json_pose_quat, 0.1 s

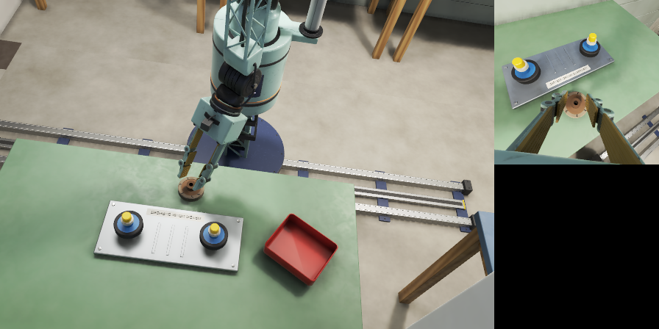R 628 -121 81, 42 -30 -86, -59 -81 0, 50. Camera 1328 -9 1171, -58 3 -82, -9 99 11
{"arm": {"position": [0.628, -0.121, 0.081], "rotation": [0.081, 0.917, -0.297, 0.253], "gripper": 0.050}}

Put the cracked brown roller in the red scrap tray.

{"arm": {"position": [0.628, -0.121, 0.077], "rotation": [0.078, 0.919, -0.298, 0.247]}}
